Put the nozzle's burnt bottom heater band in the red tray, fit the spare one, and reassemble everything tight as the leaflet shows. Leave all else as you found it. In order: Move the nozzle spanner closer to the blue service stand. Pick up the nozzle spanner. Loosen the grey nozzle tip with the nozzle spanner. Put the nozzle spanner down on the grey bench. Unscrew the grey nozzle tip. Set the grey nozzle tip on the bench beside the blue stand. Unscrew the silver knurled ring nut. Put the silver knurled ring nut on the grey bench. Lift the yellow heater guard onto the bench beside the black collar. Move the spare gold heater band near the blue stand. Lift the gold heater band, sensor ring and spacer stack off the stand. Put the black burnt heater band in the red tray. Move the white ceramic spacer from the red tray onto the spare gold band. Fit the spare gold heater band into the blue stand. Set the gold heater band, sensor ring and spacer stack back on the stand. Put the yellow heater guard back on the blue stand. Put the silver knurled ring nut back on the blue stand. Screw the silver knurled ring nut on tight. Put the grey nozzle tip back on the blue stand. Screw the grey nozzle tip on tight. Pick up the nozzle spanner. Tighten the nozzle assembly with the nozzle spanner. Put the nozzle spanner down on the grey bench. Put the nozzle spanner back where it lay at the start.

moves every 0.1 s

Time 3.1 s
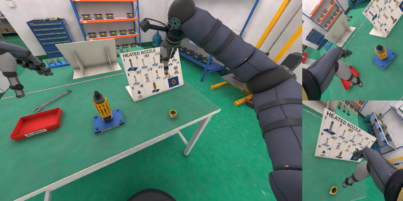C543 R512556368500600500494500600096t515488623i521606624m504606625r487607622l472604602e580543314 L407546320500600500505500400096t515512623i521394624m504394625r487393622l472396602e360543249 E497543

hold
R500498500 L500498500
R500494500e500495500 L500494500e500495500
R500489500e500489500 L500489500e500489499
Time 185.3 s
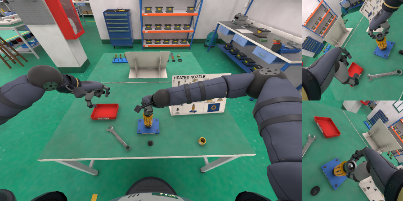C548 R492625341500600500451500587040t515520624i523574625m506574625r490542556l478542551e581552312 L437596334500600500450500413038t515490614i515417615m507456574r490460566l479461560e365570264 E500548

hold
hold
hold
R500500500
hold
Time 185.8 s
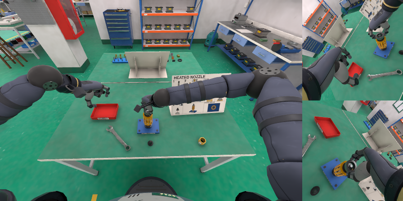C548 R492625341500600500451500587040t515520624i523574625m506574625r490542556l478542551e581552312 L437596334500600500451500413038t515490614i515417615m507456574r490460566l479461560e365570264 E500548

hold
hold
hold
R500493500
R500487500
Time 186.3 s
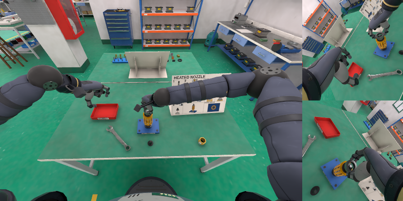C548 R492623342500600500451500587040t515520624i523574625m506574625r490542556l478542551e581552312 L437596334500600500450500413038t515490614i515417615m507456574r490460566l479461560e365570264 E500548

R501485501
R503488504500498500500
R506491511500496500500
R511494520500493500500
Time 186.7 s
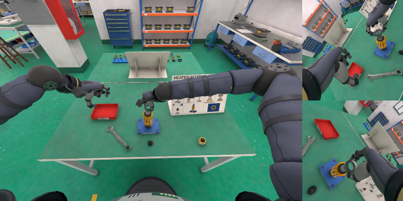C548 R493619344500600500449500586040t515520624i523574625m506574625r490542556l478542551e583549311 L437596334500600500450500413038t515490614i515417615m507456574r490460566l479461560e365570264 E500548

R517497531500489500500
R522499540500486500500e512494494
R524500545500484500500e508497496
R524500546500484501500e505505498
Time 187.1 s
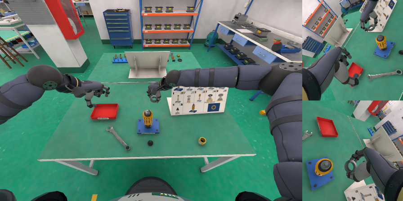C548 R502618362500600500431500573040t515520624i523574625m506574625r490542556l478542551e587547309 L437596334500600500451500413038t515490614i515417615m507456574r490460566l479461560e364570264 E500548

R522506541501485501500e502514500
R519515534501486500500e496522503
R513528523500489500500e494529503
R507539513500492500500e493532502
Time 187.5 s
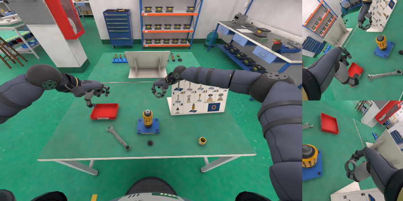C548 R509626375499600499419500559040t515520624i523574625m506574625r490542556l478542551e586555310 L437595334500600500451500413038t515490614i515417615m507456574r490460566l479461560e364569264 E500548

R503547505501494500500e492532501
R500550502501495500500e489533500
R500553500501496500500e487535499
R500552499501496500500e486535498
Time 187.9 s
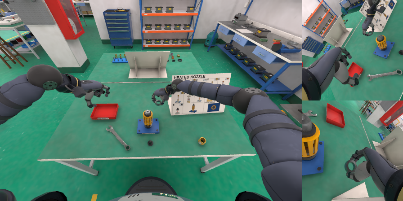C548 R510649376499600500415499553040t515520624i523574625m506574625r490542556l478542551e582570310 L437596334500600500450500413038t515490614i515417615m507456574r490460566l479461560e365570264 E500548

R501544499501496500500
R500536499500497500500
R500525500
R500517499
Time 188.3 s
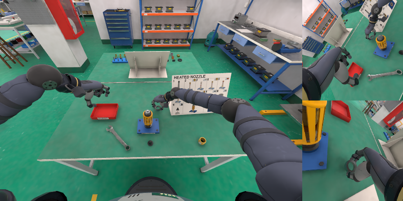C548 R510663376499600500414500550040t515520624i523574625m506574625r490542556l478542551e576582308 L437595334500600500451500413038t515490614i515417615m507456574r490460566l479461560e365570264 E500548

R500512500
R500511500
R500510500
R500509500t501524494i499488498m500488496r500501500
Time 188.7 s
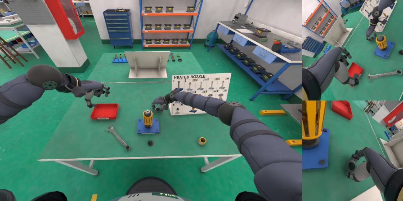C548 R510668376499600500414500550040t515520624i523574625m506574625r490542556l478542551e574585308 L437595334500600500451500413038t515490614i515417615m507456574r490460566l479461560e365570264 E500548

R500506500t500508499i500496500m500496499r500501500
Rt500499500i500501500m500501500r500499500
Rt500498500i500502500m500502500r500499500
Rt500497500i500503500m500503500
Rt500497500i500504500m500504500
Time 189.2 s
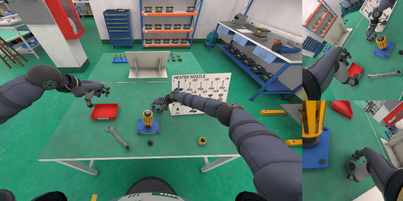C548 R510669376499600500414499550046t514516624i523577625m506576625r490542556l478542551e573587307 L437595334500600500450500413038t515490614i515417615m507456574r490460566l479461560e365570264 E500548

Rt501490500i500510500m500510500r500500503l501498502
Rt501492500i500507500m500508500r500499504l500499503
Rr500499507l501498505
Rt500499500m501501500l500499503
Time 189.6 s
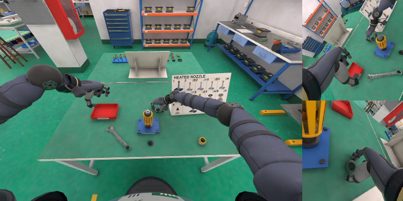C548 R510669376499600500414499550062t515508624i523585625m506585625r490541561l478540554e573587307 L437595334500600500450500413038t515490614i515417615m507456574r490460566l479461560e365570264 E500548

Rr500499504
Rr500500502l500500502
Rr500500502
hold
Rl500500502
R500498500
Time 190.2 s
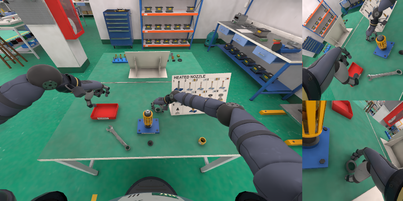C548 R510669376499600500414500550062t515508624i523585625m507585625r490540566l478540558e573587307 L437595334500600500450500413038t515490614i515417615m507456574r490460566l479461560e365570264 E500548

R500486499500499500500
R499473498e513479504
R495464491e518470505
R491460482t500496500i500505500m500504500e520464505
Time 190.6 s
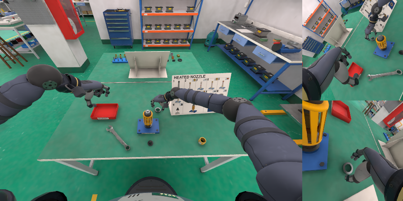C548 R509659374499600500413499550062t515508624i523585625m507585625r490540566l478540559e578579309 L437595334500600500450500413038t515490614i515417615m507456574r490460566l479461560e365570264 E500548

R487460474t500492500i500508500m500508500
R484461469t500493500i500507500
R482462466
R482462466
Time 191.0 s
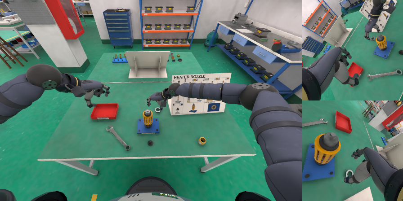C548 R502642362499600501413499550077t515501625i524593625m507593625r490540566l478540559e585563310 L437595334500600500450500413038t515490614i515417615m507456574r490460566l479461560e365570264 E500548

R482462467
R482462467e503470499
R484465470
R486470473
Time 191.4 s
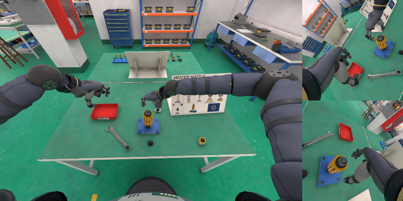C548 R495627348499600501413499550078t515500624i524593625m507593625r490540566l478540559e587551310 L437596334500600500450500413038t515490614i515417615m507456574r490460566l479461560e365570264 E500548

R489478479
R492484486
R496491493
hold
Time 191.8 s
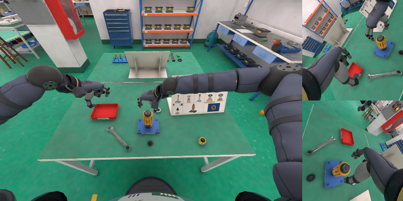C548 R492619342499600500413499550078t515500624i524593625m507593625r490540566l478540559e587547309 L437596334500600500450500413038t515490614i515417615m507456574r490460566l479461560e365570264 E500548

hold
hold
hold
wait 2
R500511500
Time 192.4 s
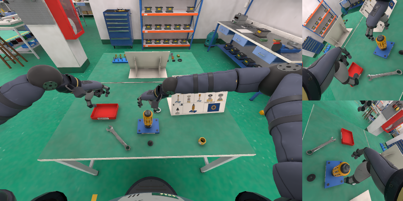C548 R492620342499600500413499550078t515500624i524593625m507593625r490540566l478540559e587547309 L437596334500600500450500413038t515490614i515417615m507456574r490460566l479461560e365570264 E500548

R500521500
R501524500
R500519500
R500516500e498507501
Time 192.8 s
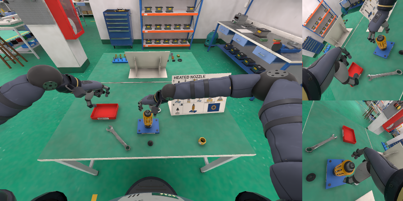C548 R492629341499600500413500550078t515500624i524593625m507593625r490540566l478540559e586553310 L437596334500600500451500413038t515490614i515417615m507456574r490460566l479461560e364570264 E500548

R500514499e497505502
R500513499
R500513500
R500508500
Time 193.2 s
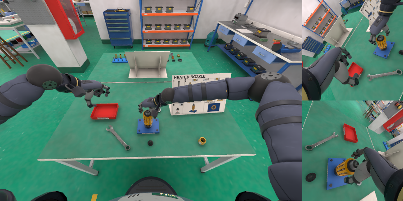C548 R492634341500600500413500550078t515500624i524593625m507593625r490540566l478540559e585555311 L437595334500600500451500413038t515490614i515417615m507456574r490460566l479461560e365570264 E500548

hold
hold
Rt500504500i500496500m500496500
Rt500512500i500488500m500488500
Ri500488500m500488500
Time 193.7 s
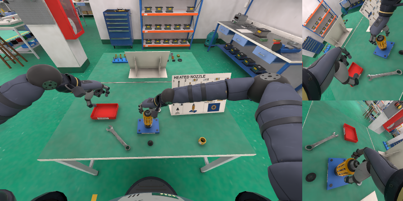C548 R492634341499600500413500550069t515505625i524588626m507588625r490540566l478540559e585556311 L437595334500600500450500413038t515490614i515417615m507456574r490460566l479461560e365570264 E500548

Rt500511500i500489500m500488500
Rt500510500i500488500m500488500
Rt500502500i500498500m500499500
R501500500t501514498i499495499m499495498r500500498l501500498
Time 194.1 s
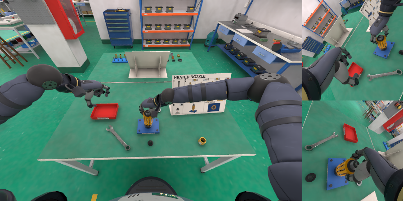C548 R492634341499600500413500550054t515511625i524579626m507580626r490540566l478540559e585556311 L437595334500600500450500413038t515490614i515417615m507456574r490460566l479461560e365570264 E500548

Rt502526495i499491498m499490496r500500497
Rt502529494i499487498m500487496l501500497
R500498501498501500500t502529493i499483497m500484496r500500497
R500496501497501500500t501529494r500500497l500500498
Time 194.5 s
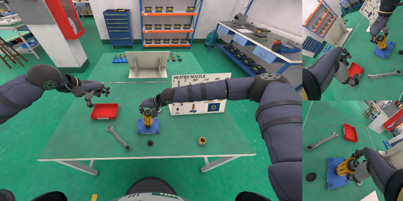C548 R492634342499600498414501550051t516514624i524579625m507580625r490540562l479540556e585556311 L437595334500600500450500413038t515490614i515417615m507456574r490460566l479461560e365570264 E500548

R500489501498500500500r500500497l500500498
R500483500r500500497l500501498
R500479500
R501479500r500501497l500501498
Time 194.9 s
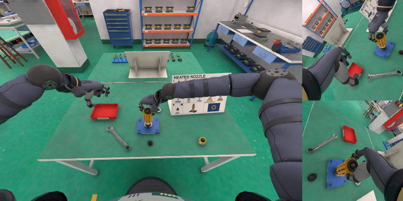C548 R492627342499600497413501550051t515514624i524579625m506579625r490540559l479541554e585552310 L437595334500600500450500413038t515490614i515417615m507456574r490460566l479461560e365570264 E500548

R500480500
R499480499e500485499
R499480499i498485498r499501499l500501498
R500479500
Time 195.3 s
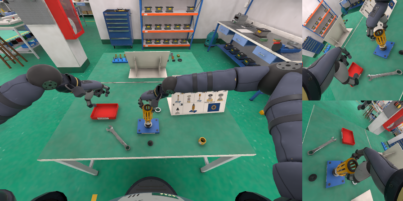C548 R492619342499600497413501550051t515514624i524579625m506579625r490541557l478542551e586546310 L437595334500600500450500413038t515490614i515417615m507456574r490460566l479461560e365570264 E500548

R500477500
R501475500r500501499
R500469500
R500465499
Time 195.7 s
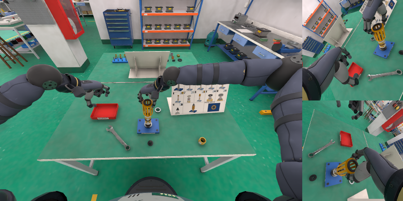C548 R492607342499600497413501550051t515514624i524579625m506579625r490542556l478542551e587541308 L437595334500600500450500413038t515490614i515417615m507456574r490460566l479461560e364570264 E500548

R500468499e501483496
R500477500e500486497
R500487500
R500495500499500500500
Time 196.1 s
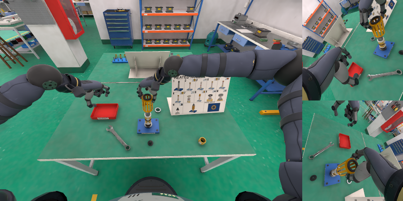C548 R492599341500600497413501550051t515514624i524579625m506579625r490542556l478542551e588536307 L437595334500600500450500413038t515490614i515417615m507456574r490460566l479461560e365570264 E500548

hold
hold
hold
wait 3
R514500499501498500500
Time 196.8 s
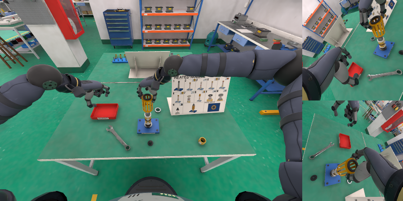C548 R492599342499600496413501550051t515514624i524579625m506579625r490542556l478542551e588536307 L437595334500600500450500413038t515490614i515417615m507456574r490460566l479461560e365570264 E500548

R530500497501496500500
R544499496500494500500
R552499496500493501500
R555499496500492501500e541510470
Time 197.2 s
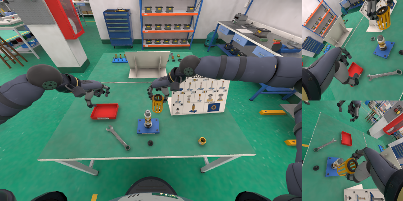C548 R508599340499600497410501543051t515514624i524579625m506579625r490542556l478542551e602540299 L437595334500600500450500413038t515490614i515417615m507456574r490460566l479461560e364570264 E500548

R554501496500492500500
R547507496500493500500
R539516496500494500500
R527528498500495500500
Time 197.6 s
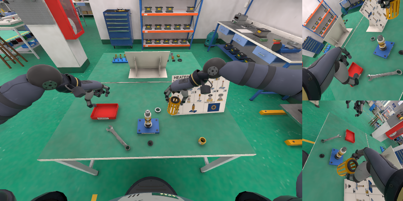C548 R528602339499600498406500533051t515514624i524579625m506579625r490542556l478542551e616546287 L437595334500600500450500413038t515490614i515417615m507456574r490460566l479461560e364570264 E500548

R516539500500496500500e505516495
R507548500500497500500e501518501
R502552500e496521505
R499554499500498500500e494521507
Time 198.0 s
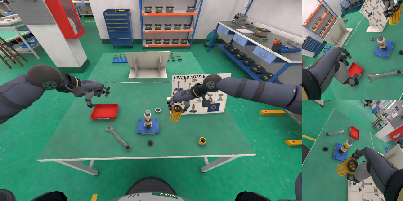C548 R533622338498600498404499529051t515514624i524579625m506579625r490542556l478542551e617555286 L437596334500600500451500413038t515490614i515417615m507456574r490460566l479461560e365570264 E500548

R500554499e492523508
R500546500501498500500e493521506
R500538500e494519504
R500527500e495514503
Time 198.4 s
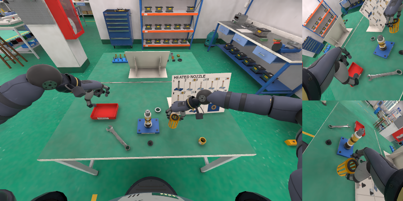C548 R533642338499600498404499526051t515514624i524579625m506579625r490542556l478542551e614563289 L437595334500600500451500413038t515490614i515417615m507456574r490460566l479461560e364570264 E500548

R500518500e496510502
R500513499e497506502
R500511499
R500510500
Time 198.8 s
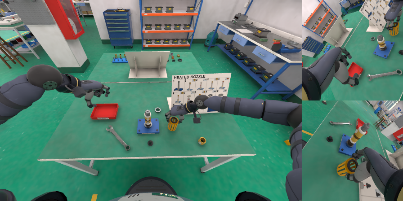C548 R533649338499600498404499526051t515514624i524579625m506579625r490542556l478542551e612567290 L437595334500600500451500413038t515490614i515417615m507456574r490460566l479461560e365570264 E500548

R500510500t502523496i498488498m500489498
Rt501508500i499496500m500496500
R500502500t500499500i500501500m500501500
Rt500498500i500502500m500502500
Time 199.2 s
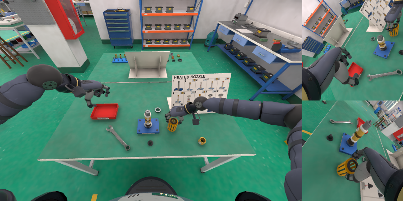C548 R533652339499600498404499527053t515512625i524580626m506580625r490542556l478542551e612568290 L437595334500600500451500413038t515490614i515417615m507456574r490460566l479461560e365570265 E500548

Rt500497500i500503500m500503500
Rt500497500i500504500m500504500
Rt500489500i500511500m500511500r500500503l500498504
Ri500511500m500510500r500499504l500499503
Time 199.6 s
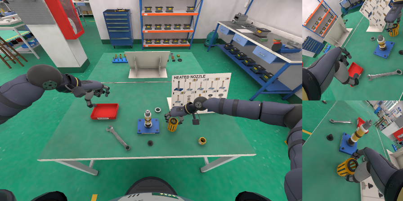C548 R533652338499600498404499527065t515507625i524586626m506586625r490542557l478541551e612568290 L437595334500600500450500413038t515490614i515417615m507456574r490460566l479461560e364570264 E500548

Rm500507500r500498507l501498505
Rt500498500r500500504
Rm500501500r500500504l500500502
Rr500500502l500500502
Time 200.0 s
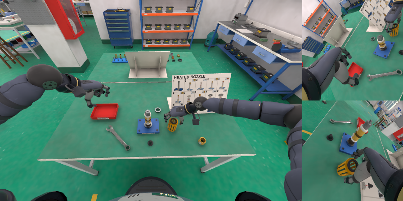C548 R533652338499600498404499527079t515500625i524593626m506593625r490541563l478540556e612568290 L437595334500600500450500413038t515490614i515417615m507456574r490460566l479461560e365570264 E500548

Rr500500502
Rr500500502l500500502
hold
R500497499r500499501l500500501
R501486499
R503476498500501500500
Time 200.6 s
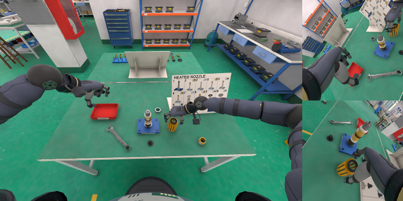C548 R533651338499600498404499527079t515500625i524593626m506593625r490541566l478540559e612567290 L437595334500600500450500413038t515490614i515417615m507456574r490460566l479461560e365570264 E500548

R513478493500505500500l501500501
R524487487500510500500
R535499481500515500500e525487469
R540507477500518500500t500503500i500497500m500496500e526489463
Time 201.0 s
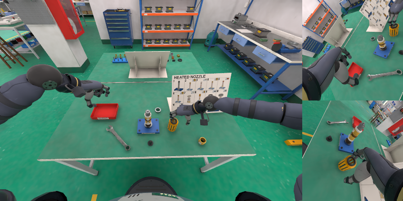C548 R542643333499600499408499539079t515500625i524593626m506593625r490540566l479539560e621562281 L437595334500600500450500413038t515490614i515417615m507456574r490460566l479461560e365570264 E500548

R542511476500519499500t500510500i500489500m500489500e524496459
R542511476500519499500t500510500e522498456
R542511476500519500500t500508500i500497500m500495500
R542511476500519500500t500502500i500498500m500498500
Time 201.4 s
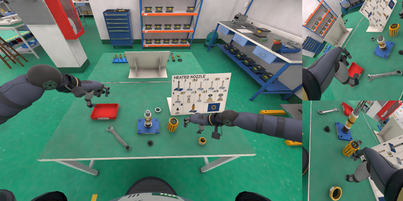C548 R560648323499600500423499564059t515510625i524584626m506583625r490540566l479540560e630560262 L437595334500600500450500413038t515490614i515417615m507456574r490460566l479461560e365570264 E500548

R539510477500518499500t500498500i500499500
R534509480500516499500t500505499i500495499m500495499r500500499l500500499
R526507485500512499500t500502500i500499500m500500499r500500501l500499500
R518505490500508500500t500508500i500496500m500497500r500500499l500500499
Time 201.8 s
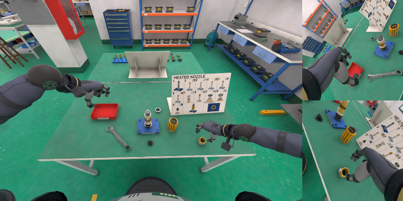C548 R575652315499600500440500580053t515513624i524581625m506580625r490540566l479539559e634559247 L437595334500600500450500413038t515490614i515417615m507456574r490460566l479461560e364570265 E500548

R510503496500504500500t500499500i500501500m500502501r500500501l500500501
R504501499
hold
Ri500501500
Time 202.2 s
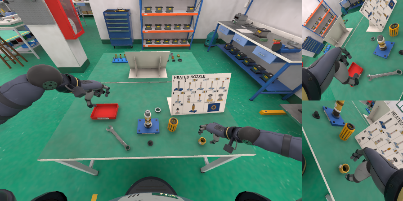C548 R577653314499600500443500582055t515512624i524582625m506582626r490540567l479539560e634559244 L437595334500600500451500413038t515490614i515417615m507456574r490460566l479461560e365570264 E500548

hold
Rr500500499
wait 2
R500510500t500503500i500498500m500498499l500500499
R500519500t500509499i500496500m500495499r500500498l500500498
R499521500t500504500i500498500m500498500r499500500l500500499
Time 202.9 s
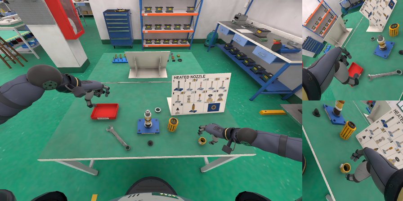C548 R577657314499600500442500582050t515515624i524580625m506580625r490540565l478539559e634560247 L437595334500600500450500413038t515490614i515417615m507456574r490460566l479461560e365570265 E500548

R500517501t500498500m500501500r500500501l500500501
R500513500i500501500
R500512499m500501500
R500512500
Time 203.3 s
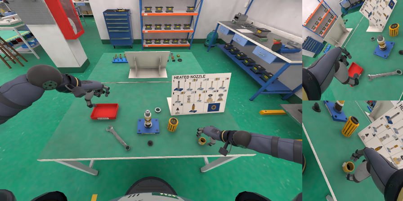C548 R577663314499600500443500582052t515514624i524580625m506580625r490540566l478539560e633563250 L437595334500600500450500413038t515490614i515417615m507456574r490460566l479461560e364570264 E500548

R500511500
R500506500
R500502500
hold
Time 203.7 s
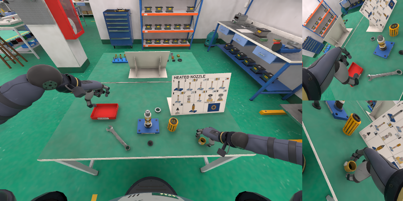C548 R577666314499600500443500582052t515513624i524580625m506580625r490540566l478539560e633565251 L437595334500600500450500413038t515490614i515417615m507456574r490460566l479461560e364570264 E500548

Rt500505500i500496500m500496500
Rt500512500i500488500m500488500
Rt500512500i500488500m500488500
Rt500511500i500488500m500488500
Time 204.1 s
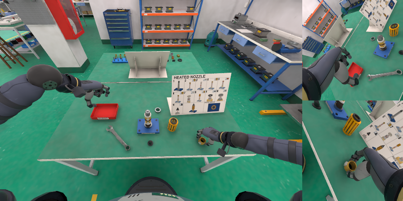C548 R577666314499600500442500582033t515522625i524570626m506570626r490540566l478539560e633565251 L437595334500600500450500413038t515490614i515417615m507456574r490460566l479461560e364570264 E500548

Rt500501500i500499500m500499500
Rt501509498i499497499m500497498r500500498l501500498
Rt502518495i499494498m500494497r500500497
Rt502519495i499492498m499492497r500500497l501500497
